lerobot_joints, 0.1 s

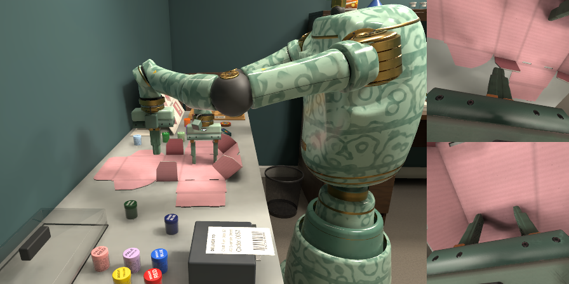R joints 75 19 -82 92 99 -100 10, 474 -22 796, -1 13 -99, 100 5 0, 60. L joints 87 16 -76 65 113 -116 -2, 601 111 883, -2 0 -100, -100 -5 2, 0. Torso joints 266. Base. Camera 396 953 1207, 5 -94 -33, -100 -4 -1
{"right_j1.pos": 74.7, "right_j2.pos": 18.8, "right_j3.pos": -82.3, "right_j4.pos": 92.5, "right_j5.pos": 98.9, "right_j6.pos": -99.6, "right_j7.pos": 9.8, "right_grip.pos": 54, "left_j1.pos": 87.2, "left_j2.pos": 15.9, "left_j3.pos": -75.7, "left_j4.pos": 64.6, "left_j5.pos": 113.3, "left_j6.pos": -116.3, "left_j7.pos": -1.6, "left_grip.pos": 0, "t1.pos": 265.7, "forward.pos": 0.0, "left.pos": 0.0, "turn_left.pos": 0.0}

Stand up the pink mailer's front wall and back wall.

{"right_j1.pos": 73.5, "right_j2.pos": 18.6, "right_j3.pos": -82.3, "right_j4.pos": 91.3, "right_j5.pos": 98.0, "right_j6.pos": -98.7, "right_j7.pos": 8.3, "right_grip.pos": 55, "left_j1.pos": 84.5, "left_j2.pos": 11.9, "left_j3.pos": -74.4, "left_j4.pos": 55.1, "left_j5.pos": 106.1, "left_j6.pos": -110.9, "left_j7.pos": -10.2, "left_grip.pos": 0, "t1.pos": 264.9, "forward.pos": 0.0, "left.pos": 0.1, "turn_left.pos": 0.0}
